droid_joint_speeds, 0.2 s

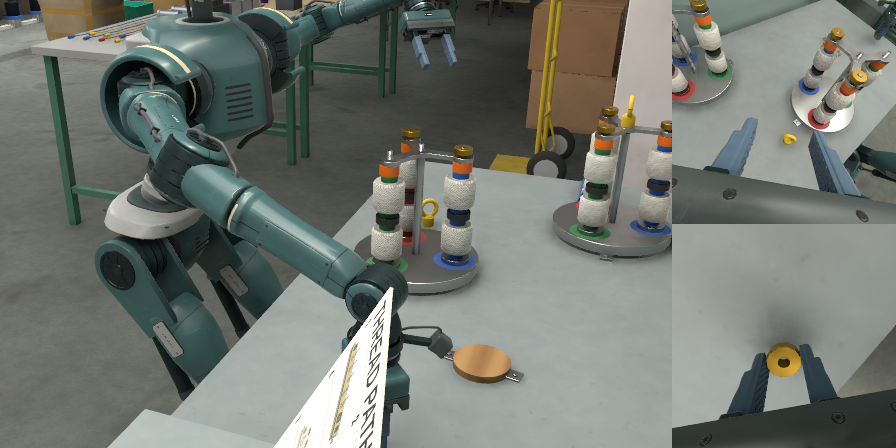R joints 90 50 -119 47 -70 69 -48, 539 -511 37, 0 -1 -100, 67 -74 0, 33. L joints 97 96 -74 114 -57 70 -30, 401 347 338, 47 -57 -67, -77 -64 0, 55. Torso joints 343. Base. Camera 773 -1268 698, -32 85 -41, 94 35 0

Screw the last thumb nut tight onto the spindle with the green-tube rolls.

[0.54, 0.29, -0.04, 0.91, -0.31, 0.22, -0.37, 1.00, 0.00, 0.00, 0.00, 0.00, 0.00, 0.00, 0.00, 0.50, 0.001, 0.000, 0.000, 0.00]
